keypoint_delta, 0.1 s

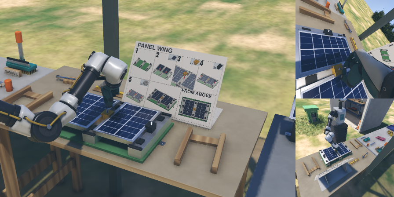R -143 708 1275, 4 100 1, -33 0 94, 2, tips 17 34 106, 18 57 108, 6 45 63, -10 43 56, -22 42 51. Base. Camera 811, 1 47 88, 100 -2 0

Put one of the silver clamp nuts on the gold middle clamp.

R501516501497500503501500495t500506497i501493497m500500500r500500500l501499501 B500500500
